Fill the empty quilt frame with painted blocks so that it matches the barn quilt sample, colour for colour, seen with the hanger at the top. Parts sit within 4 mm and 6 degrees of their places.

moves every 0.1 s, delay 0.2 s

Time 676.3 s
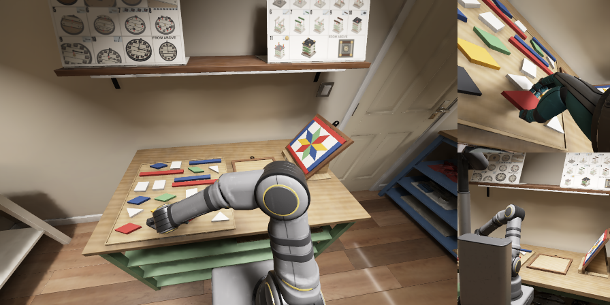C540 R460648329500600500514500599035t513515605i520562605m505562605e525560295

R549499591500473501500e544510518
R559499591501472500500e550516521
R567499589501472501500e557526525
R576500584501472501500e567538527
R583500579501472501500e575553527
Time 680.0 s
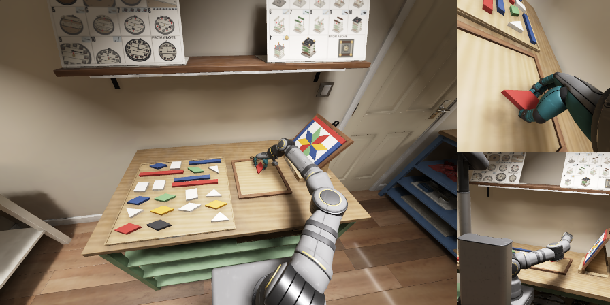C540 R543658402501600499422501563035t514515604i520563606m505563605e573609311

Rt499498500i500502500m500502500
Rt500498500i500502500m500503500
Rt500496500i500505500m500505500
Rt500497500i500504500
hold
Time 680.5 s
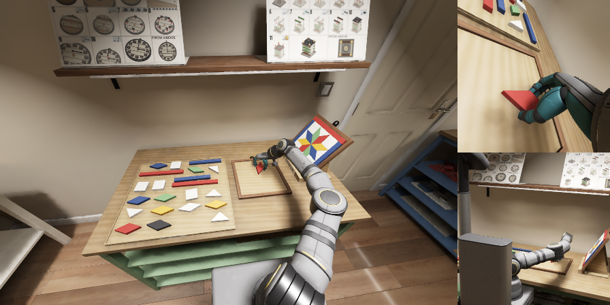C540 R543658402501600499422501563040t513512605i520565605m506565605e573609311

R500498500t499500500
R500492500
R500486500
R499480500
R498478500t500499500i500501500m500501500
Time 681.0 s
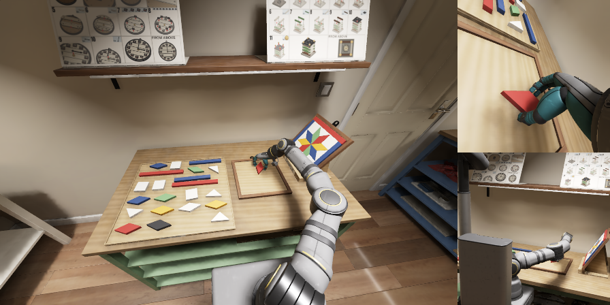C540 R543656402501600499422501563046t513510605i520568605m506569605e573608311

R493479500500502500500
R485483500500503500500
R467489500500507500500e496488500
R448494500500512500500e492484501
R426497499500517500500e483476504
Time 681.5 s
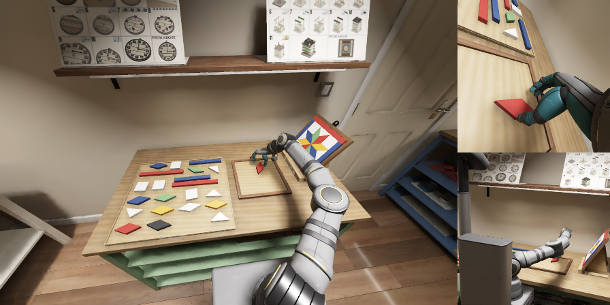C540 R539649402501600499424501565048t512509605i520569605m506570605e572604310

R411499498500521500500e471470509
R400500496501523500500e457466512
R396500495501525501500e443466515
R394499494501525501500e431470514
R395498493501526501500e422478513
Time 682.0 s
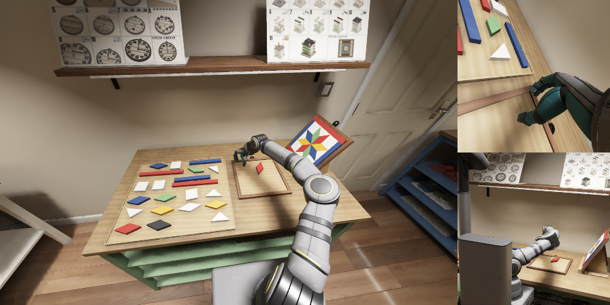C540 R510649402501600498442502581048t512509605i520569605m506570605e564596313

R397498492502526501500e417489511
R400498492502525501500
R410501492502523500500
R422504491502520500500
R442505492501515500500
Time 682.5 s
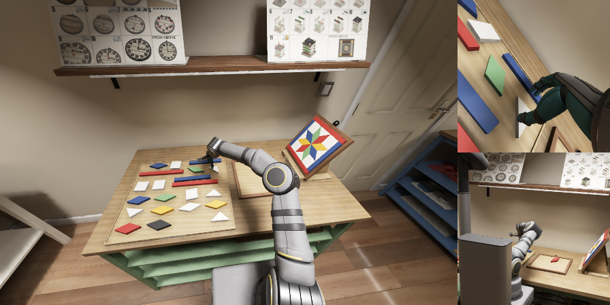C540 R473649400500600499472501596048t512509605i520569605m506570605e539588319

R461505494501510500500
R479504497
hold
hold
hold
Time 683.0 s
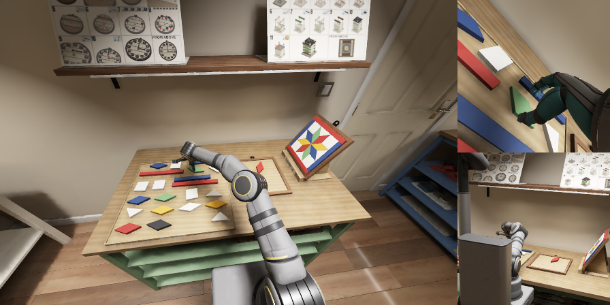C540 R454650398500600500489500599048t512509605i520569605m506570605e517594319

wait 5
R502499500
hold
hold
hold
R501499500
hold
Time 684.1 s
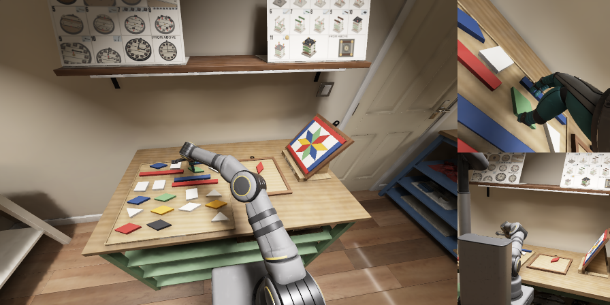C540 R453651398500600500489500599048t512509605i520569605m506570605e516595319

hold
R501506500500499500500
R502512501500497500500
R502517501
R502517501t500502500i500497500m500497500
R501514500t500504500i500495500m500495500
R501509500m500495500
Rt500504500i500495500m500495500
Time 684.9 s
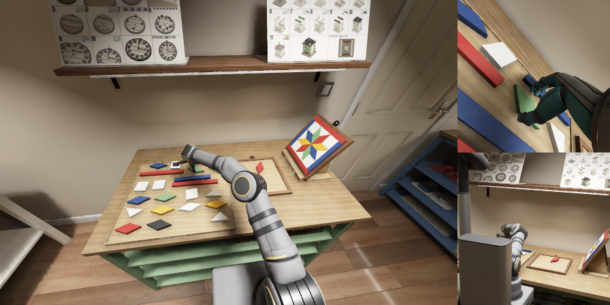C540 R454655398500600500486500599047t512509605i520569605m506569605e516596319

Rt500504500
R501500500t500504500
Rt500504499
Rt501507499i500496499m500497499
Rt501509498i500495499m500496498
Rt501510499i500494499m500494499
hold
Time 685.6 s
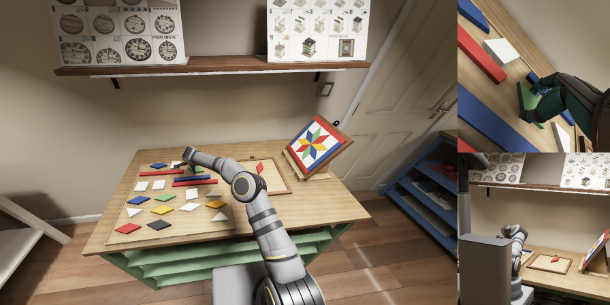C540 R454657398500600500486500599035t513515605i520562605m506562605e516597320

R500498500
R500493500
R501486500
R502480500t500508499i499496500m499496499
R504477500500501500500t500507499m499497499
R507479501500502500500t500506499i499497499
R513482502500503500500t500505499i500497499e510491500
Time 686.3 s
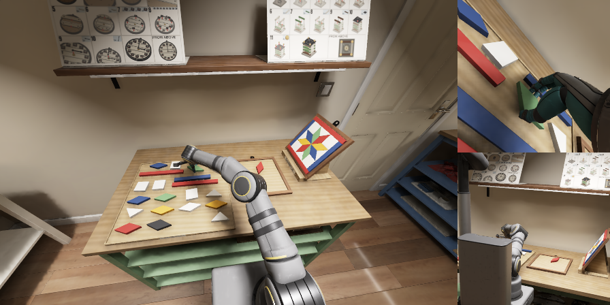C540 R454654398500600500486500599035t513514605i520562605m506562605e517595319

R528489504500507500500m500498499e519488501
R544494505500512500500t500508499m500497499e527483500
R563497507500518500500t501511499i500496500m500496499e535478497
R577498507500522500500i499495499e539476495
R587499507500524500500m500495499
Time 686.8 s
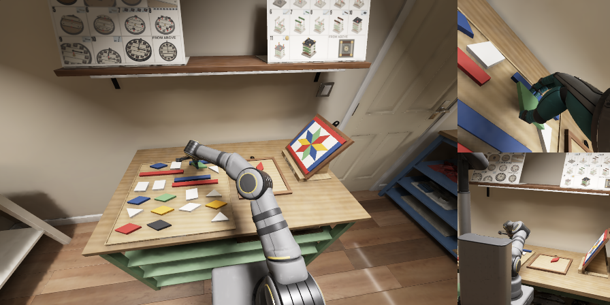C540 R460649399500600500495500600035t513514604i520562605m505562605e521590318

R592500506499526500500
R593500504499526500500t500509498
R593500503499527500500m500496499
R593501501500526500500t500508499i500496500e531486488
R590503500500526500500t501510499e529490489
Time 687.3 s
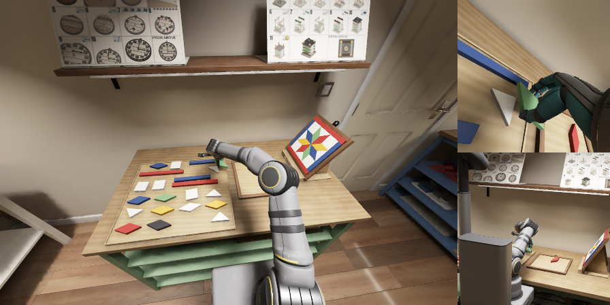C540 R489649401500600500524500597035t513514605i520562605m505562605e533582315

R581506498500523500500i500495500e525493491
R570509497500520499500i500495499e520496494
R552509497500515499500t500509499
R535507498500510499500t500508499i499496499
R520504499500506500500t500507499m500497499
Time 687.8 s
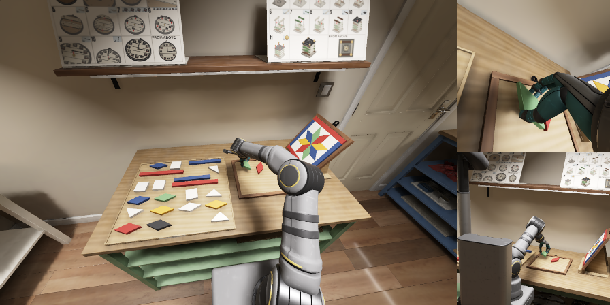C540 R528650402500600500557500582035t513514605i520562606m505562605e548577311

hold
hold
Rt501508499
Rt501509498m500496499
hold
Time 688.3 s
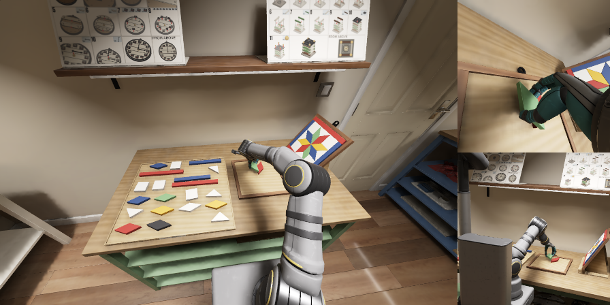C540 R532652400500600500562500578035t512514605i519562605m505562605e546577310

Rt501509499
Rt500510499i500495499m500495499
hold
hold
hold
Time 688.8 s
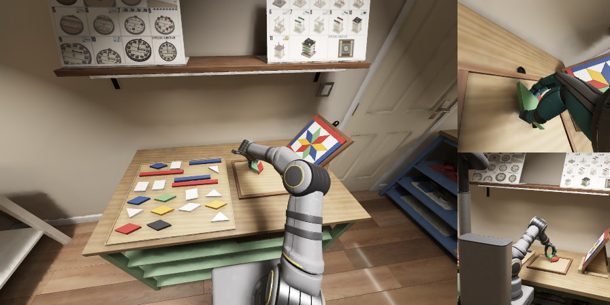C540 R532652400500600500562500578035t513514604i520562605m505562605e546577310

Rt501510499
R500500500
hold
Rt501509499m500496499
Ri500496499
Rt501508499
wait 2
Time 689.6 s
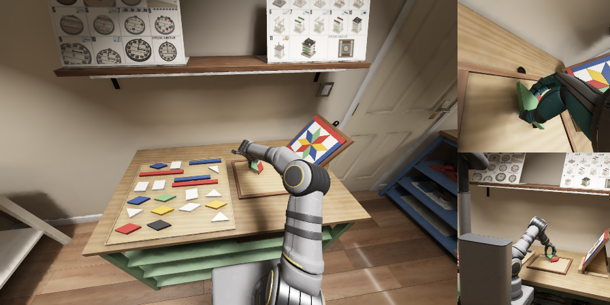C540 R532652400500600500562500578035t512514605i520561605m506562605e546578310

R500503502498502498500t501509499i499496500
R500507504496503496500
R499511504496503496500
R500513502
R501511500
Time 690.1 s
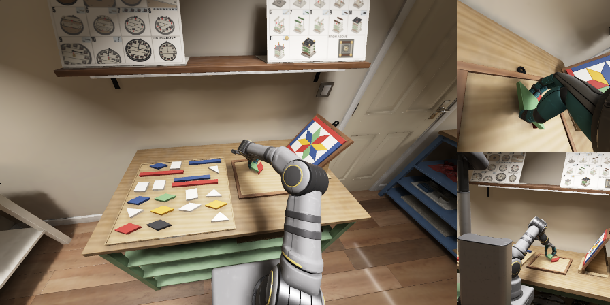C540 R532653401501600499563500578035t513514605i520562605m506562605e545579311

R502509500t500507499i500496499m500497499
R502506500
R503504501t500505499i500498499m500498499
Rt500502500i500499500m500499500
R502502500t501500500i500501500m500501500
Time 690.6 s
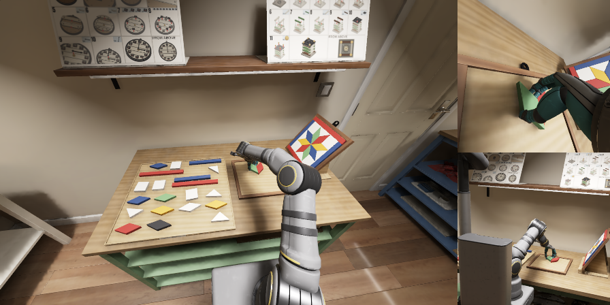C540 R532657401504600497564500577035t513514605i520562605m506562605e544582314

Rt500499500i500502500m500501500
Rt500498500i500502500m500502500
Rt500498500i500503500m500503500
Rt500496500i500506500m500505500
Rt500498500
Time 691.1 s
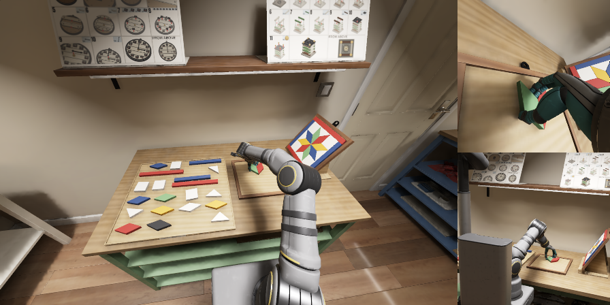C540 R533658401504600497564500576039t513512605i520564605m506564605e544582314

Ri500503500
R500498500
R500492500
R500486500
R499480500
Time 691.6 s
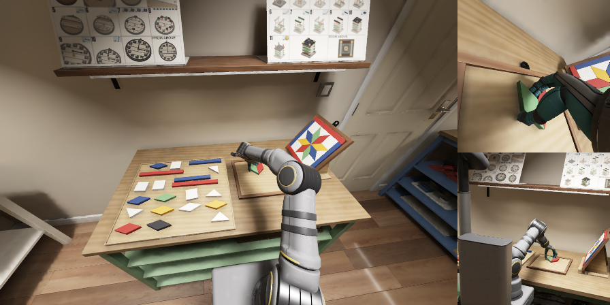C540 R532658401504600496564500577047t513509605i520569605m506568605e544582314

R498478499i500501500m499501500
R495479499500498500500
R489483497500497501500
R474489494500492501500m500501500
R457494490500488501500e492494496
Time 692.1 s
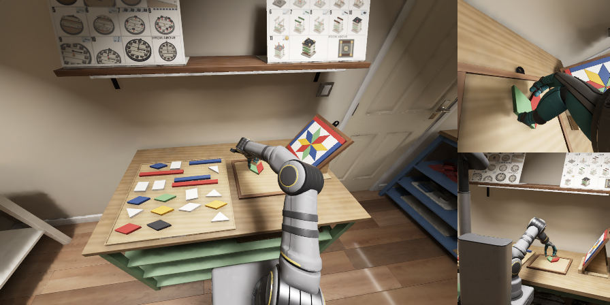C540 R531651401504600497564500577047t513509605i520570605m505569605e544579312

R436498485500482500500e487494497
R420498480501477500500e482494498
R406499475501474501500e477495498
R398500470500472501500e473498500
R393500467500471501500e470501502
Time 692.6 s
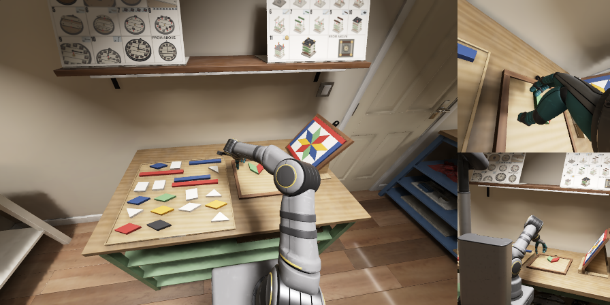C540 R514648397504600498547500588048t513509605i520570605m505570605e543576311

R391500464500470501500e467505504
R391499462500469502500e464509505
R390499459500469502500e461513504
R391499457500470502500e457517503
R391500454500470502500e452521502
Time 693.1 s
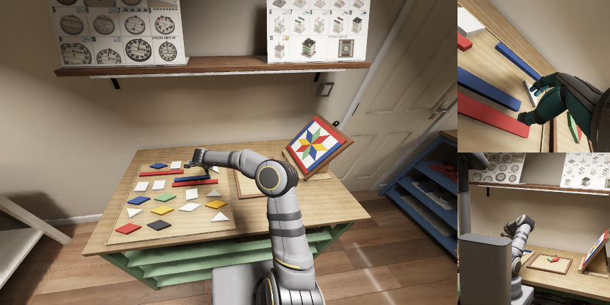C540 R469649384503600499509500600048t513509605i520570605m505570605e528577311

R392500451500470502500e448525499
R393499449500470502500e444529495
R396499448500471502500e442533489
R403500449500472502500e440536484
R415503454500475501500
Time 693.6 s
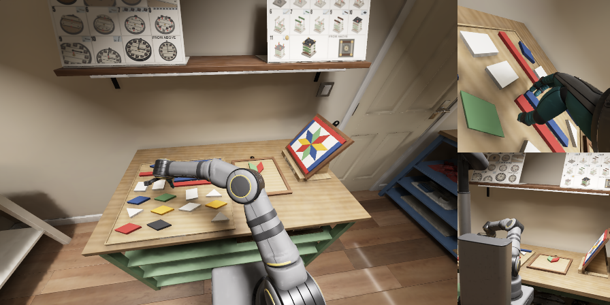C540 R425648364501600500465501594048t513509605i520570605m505570605e508588312

R430506460500479501500
R449507471500485501500
R467506481500490501500
R483504490
hold
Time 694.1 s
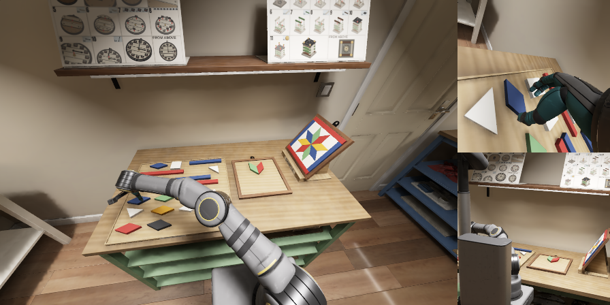C541 R401653351501600500441501581048t513509605i520570605m505570605e494602306

hold
hold
hold
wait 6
R501506501500501501500
R500512502500503501500
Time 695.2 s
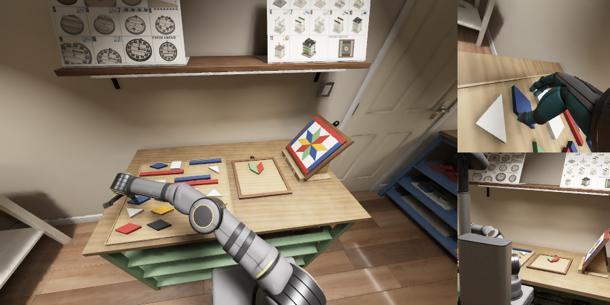C540 R392651348500600500439500579048t513509605i520570605m505570605e484603301

R500517502
R499517501t500503500i500497500m500497500
R500513501t500505500i500495500m500495500
R501509501t500505500i500495500m500495500
R501505500t500504500i500495500m500495500
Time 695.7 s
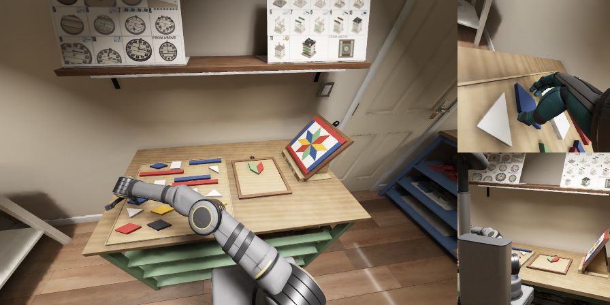C540 R392656348500600500441500581045t513511605i520568605m505568605e484605301

Rt500501500i500499500m500499500
Rt500505500i499498500m500498500
Rt500509498i499496499m500497499
Rm500496499
Rt501510498i500494499m500494499
